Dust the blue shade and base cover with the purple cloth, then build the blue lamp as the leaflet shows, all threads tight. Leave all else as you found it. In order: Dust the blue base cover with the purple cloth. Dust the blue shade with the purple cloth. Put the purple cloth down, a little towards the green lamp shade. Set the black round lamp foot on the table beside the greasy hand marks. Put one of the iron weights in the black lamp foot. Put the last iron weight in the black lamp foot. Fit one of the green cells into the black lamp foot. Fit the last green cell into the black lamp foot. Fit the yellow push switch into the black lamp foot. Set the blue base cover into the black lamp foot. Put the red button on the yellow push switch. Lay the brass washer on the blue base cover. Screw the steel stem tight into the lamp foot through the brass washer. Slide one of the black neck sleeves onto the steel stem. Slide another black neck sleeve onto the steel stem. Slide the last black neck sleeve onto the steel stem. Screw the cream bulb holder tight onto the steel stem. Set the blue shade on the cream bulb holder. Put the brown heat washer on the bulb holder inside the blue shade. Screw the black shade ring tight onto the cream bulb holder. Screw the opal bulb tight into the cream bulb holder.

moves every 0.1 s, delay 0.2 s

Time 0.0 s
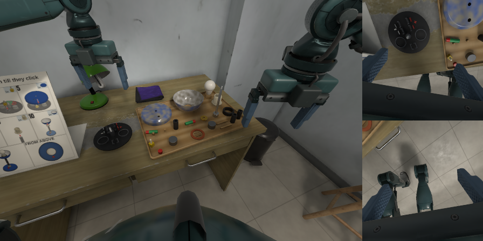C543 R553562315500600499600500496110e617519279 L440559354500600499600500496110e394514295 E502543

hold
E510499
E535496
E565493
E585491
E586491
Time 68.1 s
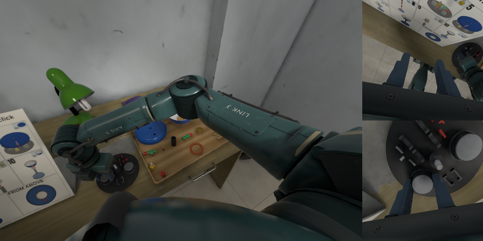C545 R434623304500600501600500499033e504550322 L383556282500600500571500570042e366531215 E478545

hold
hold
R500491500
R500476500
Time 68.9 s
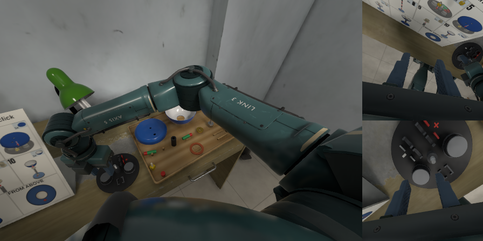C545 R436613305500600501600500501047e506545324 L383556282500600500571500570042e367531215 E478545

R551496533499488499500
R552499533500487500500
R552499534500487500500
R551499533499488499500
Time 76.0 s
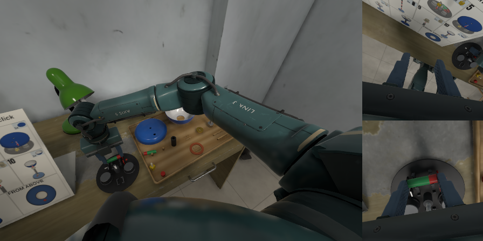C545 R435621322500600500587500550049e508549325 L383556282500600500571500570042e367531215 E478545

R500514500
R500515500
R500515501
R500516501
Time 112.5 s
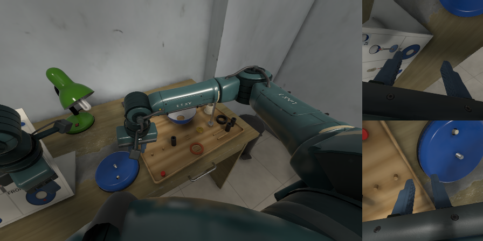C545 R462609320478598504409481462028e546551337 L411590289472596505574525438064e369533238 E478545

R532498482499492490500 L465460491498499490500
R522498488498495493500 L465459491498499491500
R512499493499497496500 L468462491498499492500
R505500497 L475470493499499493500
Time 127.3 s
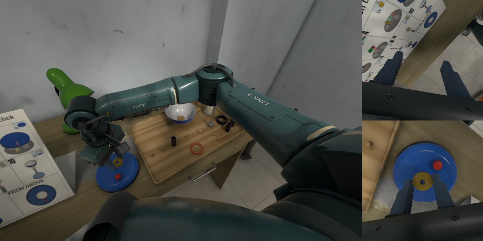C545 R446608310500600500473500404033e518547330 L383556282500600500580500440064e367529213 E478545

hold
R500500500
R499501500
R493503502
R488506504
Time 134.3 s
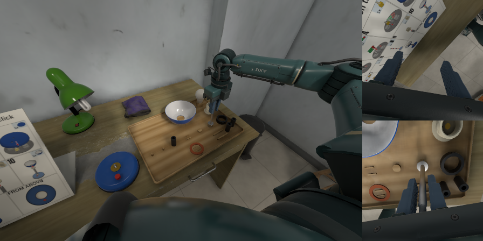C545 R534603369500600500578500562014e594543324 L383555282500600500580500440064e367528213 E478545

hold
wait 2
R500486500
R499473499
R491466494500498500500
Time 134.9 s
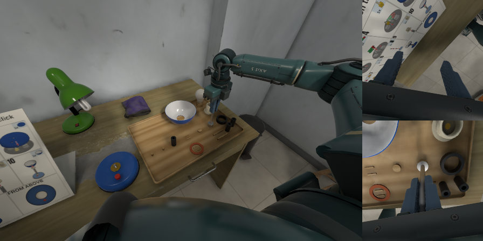C545 R534602369500600500578500562010e594543324 L383555282500600500580500440064e367528213 E478545

R481466488500495500500
R467477481500492500500
R455489475500489500500
R451496472500488500500
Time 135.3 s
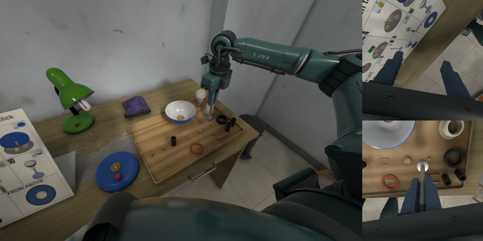C545 R528588365500600501575500566010e592539325 L383555282500600500580500440064e367528213 E478545

R452497471500488500500e468495515
R452497471500488500500e466494514
R452496472500488500500e463496513
R451496471499488500500e458498512
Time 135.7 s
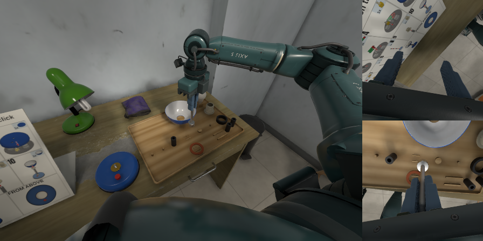C545 R507586353500600501562499579010e580537331 L383556282500600500580500440064e367529213 E478545

R451496472499488501500e458495509
R452496472500488501500e456495506
R451495471500488500500
R451495472500488500500
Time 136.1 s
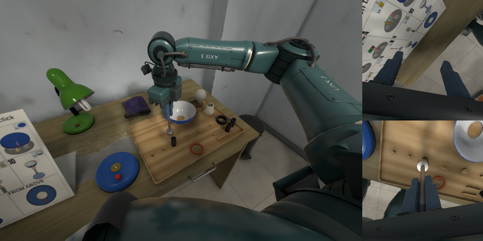C545 R485585340500600500546500589010e562535336 L383556282500600500580500440064e367528213 E478545

R451496472500488501500
R452496472500489501500
R452496471500488500500
R451496471500488500500
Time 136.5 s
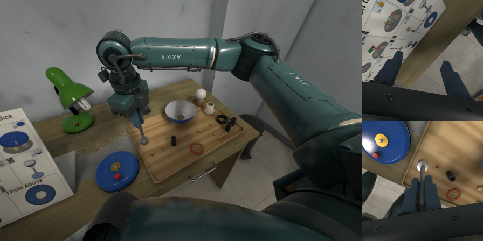C545 R463582328500600500529500596010e540533336 L383555282500600500580500440064e367528214 E478545

R454497473500489501500
R462500478500491501500
R472505484501493500500
R486510492501496500500
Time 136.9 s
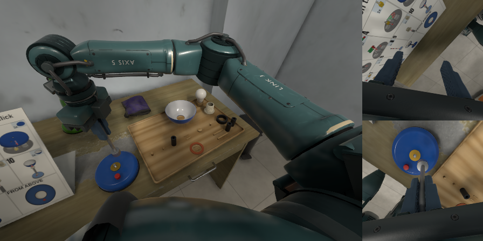C545 R442581315500600500512500599010e518532330 L383555282500600500580500440064e367528214 E478545

R496512498
R500508501
hold
hold
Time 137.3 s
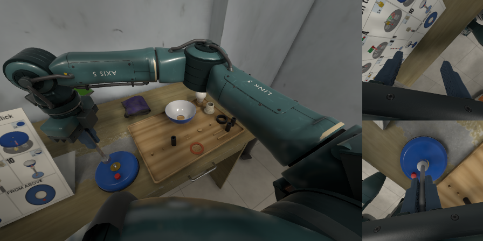C545 R437585312500600500507500600010e510534326 L383555282500600500580500440064e367528214 E478545

hold
R505505499499495500500
R510510499499491500500
R510511499500492500500
R506509499500495500500
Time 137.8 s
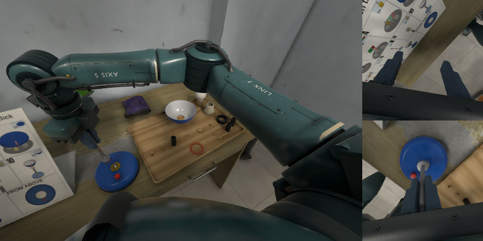C545 R438586312500600500504500600010e511535327 L383555282500600500580500440064e367528214 E478545

R503508500
R501507501
R500507500
R500507500
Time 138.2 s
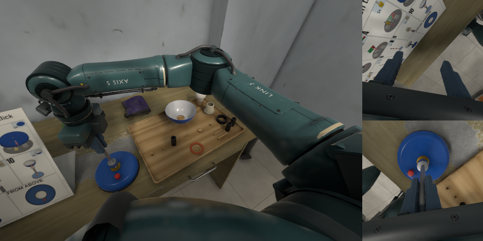C545 R441590312500600500495500600010e514537328 L383555282500600500580500440064e367528214 E478545

hold
R500501499
hold
hold
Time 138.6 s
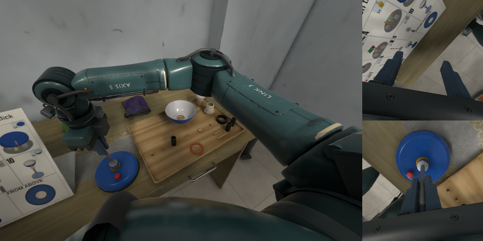C545 R441593312500600500495500600010e514538329 L383555282500600500580500440064e367528214 E478545

R500501499500523500500
R500501499501546500500
R500501499500553500500
R500501499500554500500
R500500499500555500500
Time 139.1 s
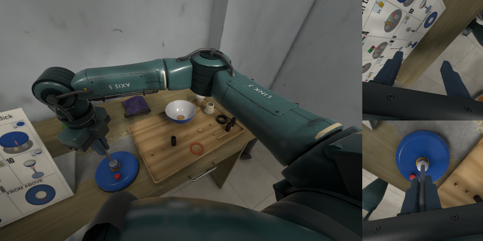C545 R441593312500600500529500596010e514538328 L383555282500600500580500440064e367528214 E478545

R500500499500556500500
R500500498500555500500
R500500498500554500500
R500501498500554500500
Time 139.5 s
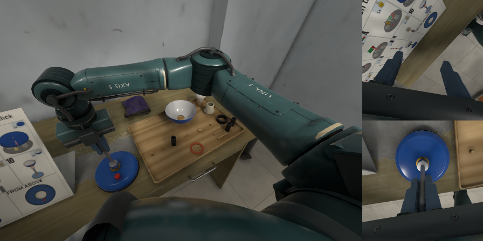C545 R441593312500600500591500543010e514538328 L383555282500600500580500440064e367528213 E478545

R500501498500555500500
R499501498500554501500
R499501498500554501500
R499501498500554501500
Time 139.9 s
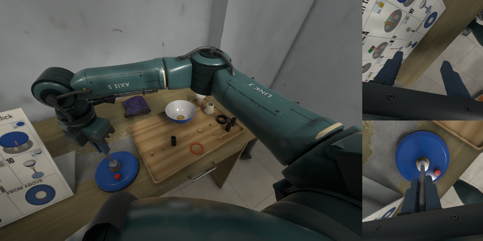C545 R441593312500600500592500461010e514537328 L383555282500600500580500440064e367528213 E478545

R499501498500554501500
R499501498500554501500
R498501498501555501500
R498501499501555501500
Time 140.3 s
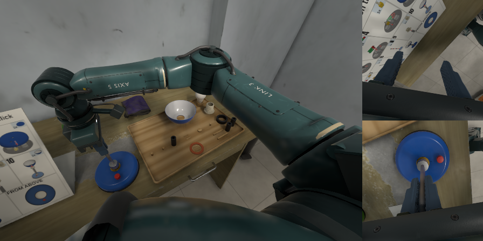C545 R441593312500600500534500406010e514537328 L383555282500600500580500440064e367528213 E478545

R498501499500554501500
R499501499500555501500
R499501499501554501500
R498501499501554501500
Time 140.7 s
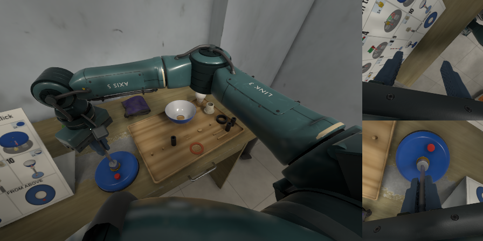C545 R441593312501600499453500412010e513536328 L383555282500600500580500440064e367528214 E478545

R498501500501554501500
R499501500501555501500e499501500
R499501500501555500500
R499501500501554500500
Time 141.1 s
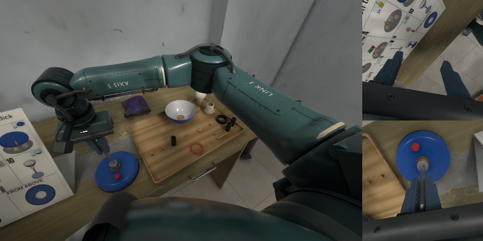C545 R441593312500600499403500474010e513536328 L383555282500600500580500440064e367528214 E478545

R499501500501555500500
R499501500501555500500
R500501500501551500510
R500501500501531500509
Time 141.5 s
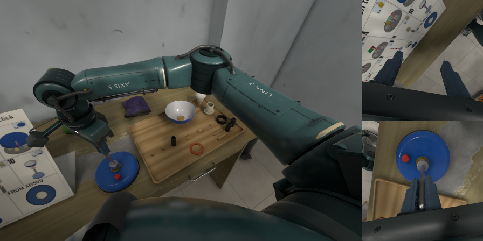C545 R441594312500600499416500555010e514536328 L383556282500600500580500440064e367529213 E478545

R500501500501511500500
hold
hold
hold
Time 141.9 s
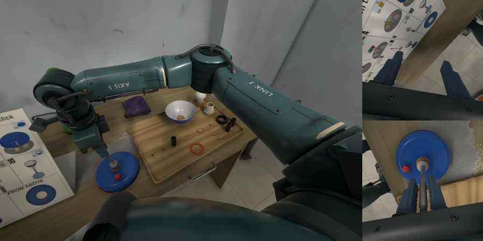C545 R441594312500600500452500588019e514536328 L383556282500600500580500440064e367528213 E478545

R500500500500477499500
R500500500500453499500
R500500500500445500500
R500500500500446500500
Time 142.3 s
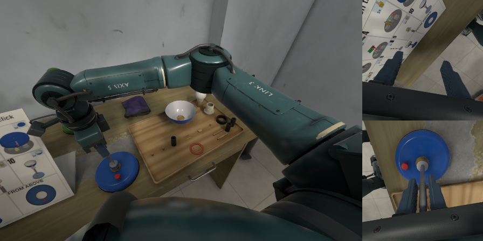C545 R441594312500600500432500573019e513536328 L383555282500600500580500440064e367528213 E478545

R500500500500446500500
R500500500500446499500
R500500501500445499500
R500500500500445500500
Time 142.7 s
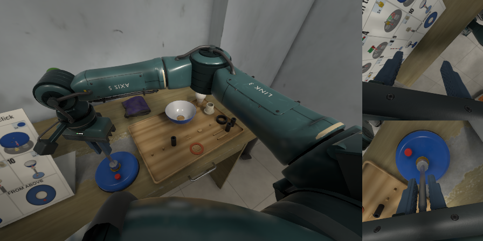C545 R441594312500600500400500499019e514537328 L383555282500600500580500440064e367528213 E478545

R500500500500446500500
R500500501500445500500
R500500500500445500500
R500500500500446500500
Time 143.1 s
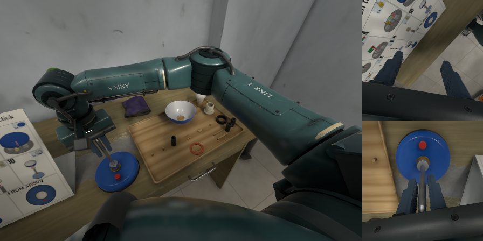C545 R441594312500600500434500425019e513537328 L383555282500600500580500440064e367528213 E478545

R500500500500446499500
R500500500500445499500
R500500500500445500500
R500500500500445500500
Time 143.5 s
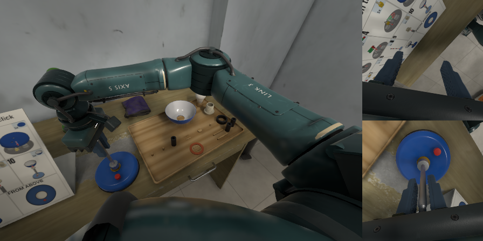C545 R441594312500600500511500401019e514537328 L383555282500600500580500440064e367528213 E478545

R500500500500445499500
R500500500500446499500
R500500500500445499500
R500500500500445500500
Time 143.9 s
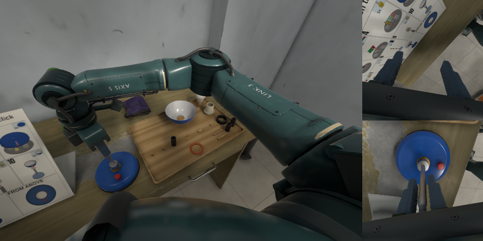C545 R441594312500600500582500442019e514538328 L383555282500600500580500440064e367528213 E478545

R500500500499445500500
R500500500500446499500
R500500500500445499500
R500500500500445500500
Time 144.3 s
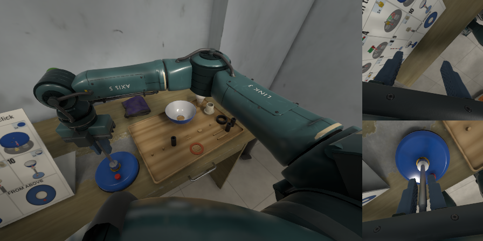C545 R441594312500600500598500521019e514538328 L383555282500600500580500440064e367528213 E478545

R500500500500446500500
R500500500500445500500
R500500500500445499500
R500500501500449499500
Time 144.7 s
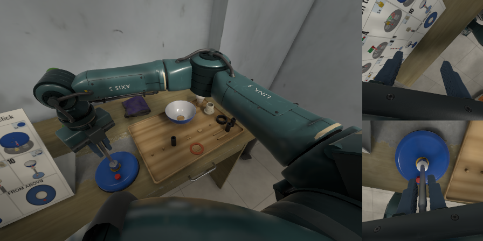C545 R441594312500600500549500587019e514538328 L383555282500600500580500440064e367528213 E478545

R500500500500469500500
R500500500500489500481
hold
hold
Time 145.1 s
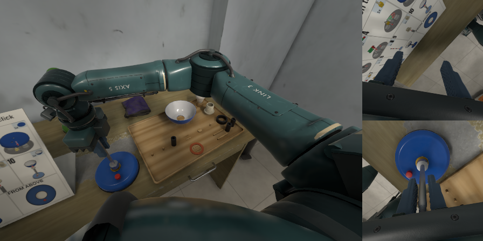C545 R441594312500600500492500600019e514539328 L383555282500600500580500440064e367528213 E478545

hold
hold
hold
R500500500501524501500
R500500500501547501500
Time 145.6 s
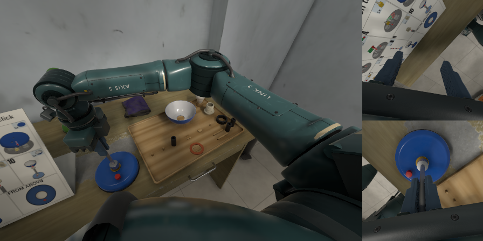C545 R441594312501600500491500600009e514539328 L383555282500600500580500440064e367528213 E478545

R499500501501554501500
R500500501501555501500
R500500501501555501500
R500500501501555501500
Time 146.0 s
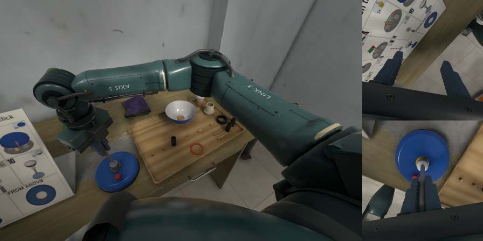C545 R441594312501600499545500589010e514539328 L383555282500600500580500440064e367528213 E478545

R500500501501555501500
R499500501501556501500
R500500500501555501500
R500500500501555501500
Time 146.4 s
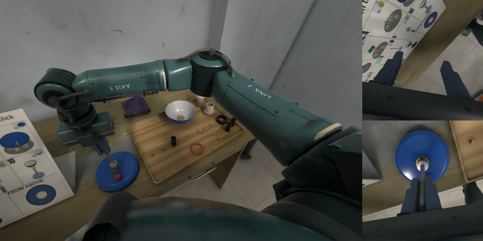C545 R441594312500600499597500525010e514538328 L383555282500600500580500440064e367528213 E478545

R500500501501555500500
R500500501501555500500
R500500500501554501500
R500500500501555500500
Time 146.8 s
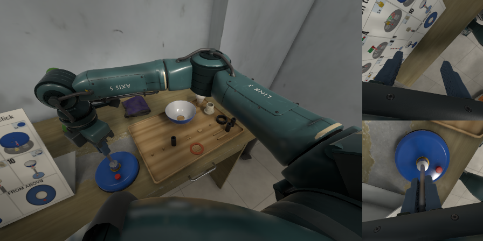C545 R441594312500600499583500445010e514538329 L383555282500600500580500440064e367528213 E478545

R500500501501555500500
R500500501501555501500
R500500500501554500500
R499500500501555500500
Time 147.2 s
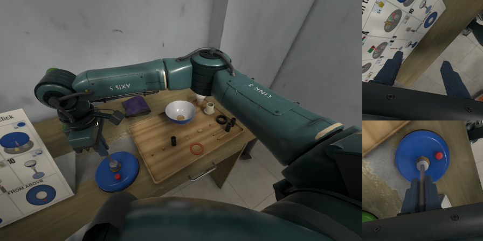C545 R441594312500600500515500401010e514538329 L383555282500600500580500440064e367528213 E478545

R500500501501555501500
R500500501500554501500
R500500501500554500500
R500500500501555501500e499504500
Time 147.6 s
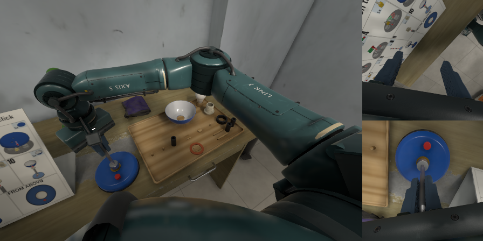C545 R441594312500600500436500423010e514537328 L383555282500600500580500440064e367528213 E478545

R500500500501556501500
R500500500500555501500
R500500500500555501500
R499500500500555501500
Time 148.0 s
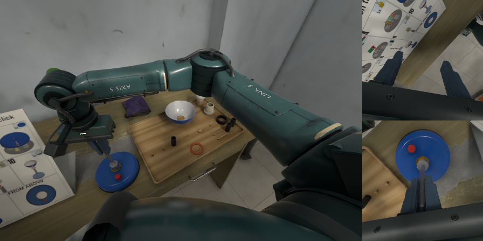C545 R441594312500600500400500496010e514538328 L383556282500600500580500440064e367529213 E478545

R499500500500554501500
R500500500500551501510
R500500500500532501509
hold
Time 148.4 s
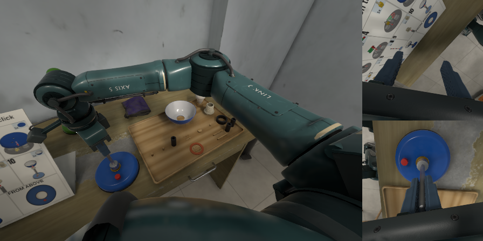C545 R441594312500600500430500572010e513538328 L383556282500600500580500440064e367529213 E478545

hold
hold
hold
R500500500500477500500
R500500500500454500500
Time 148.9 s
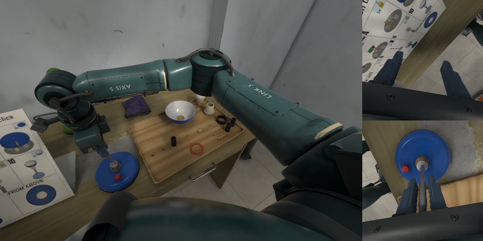C545 R441594312500600500453500588019e514538329 L383556282500600500580500440064e367529213 E478545

R500500500501446499500
R500500500501445499500
R499500500500445500500
R499500500500445500500
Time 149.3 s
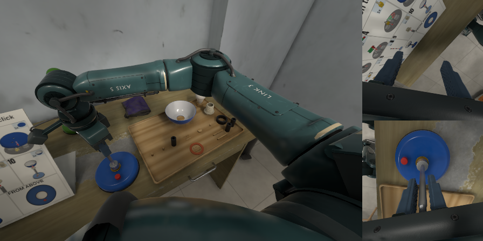C545 R441594312500600500413500550019e514538328 L383556282500600500580500440064e367529213 E478545

R500500501500446500500
R500500500500445499500
R500500500500446499500
R500500500500445500500
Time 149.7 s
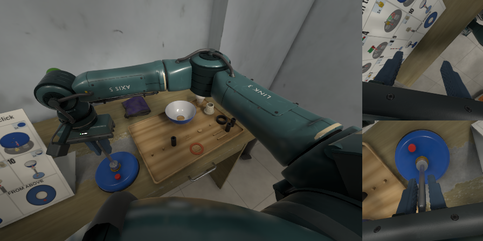C545 R441594312500600500405500469019e514538328 L383556282500600500580500440064e367529213 E478545

R500500500500445500500
R500500500501445500500
R500500500501445500500
R500500500500445500500
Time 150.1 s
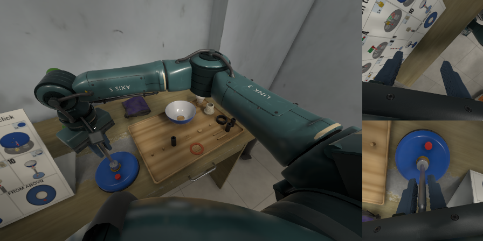C545 R441594312500600500460500408019e514539328 L383556282500600500580500440064e367529213 E478545

R500500500500445499500
R500500500500445499500
R500500500500446500500
R500500500500446500500
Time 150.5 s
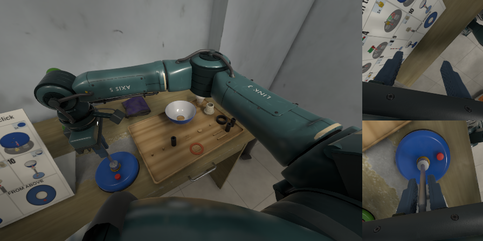C545 R441594312500600500541500409019e514539328 L383556282500600500580500440064e367529213 E478545

R500500500500445499500
R500500500500445499500
R500500500500445500500
R500500500500445500500
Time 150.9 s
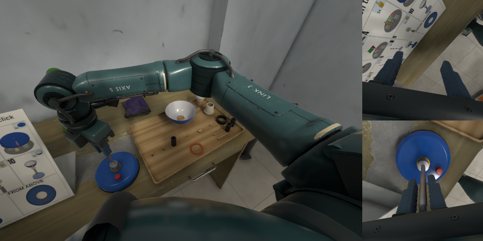C545 R441594312500600500595500469019e514539328 L383556282500600500580500440064e367529213 E478545

R500500500500445500500
R500500500500445499500
R500500500501446499500
R500500500501445500500
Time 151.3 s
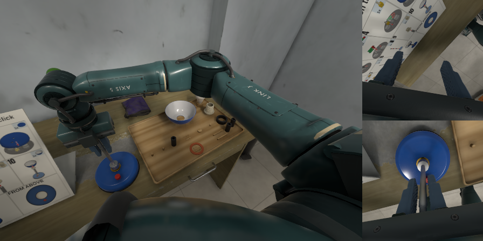C545 R441594312500600500586500551019e514539328 L383556282500600500580500440064e367529213 E478545

R500500500500445500500
R500500500500449499500
R500500500500468499500
R500500500500489500482
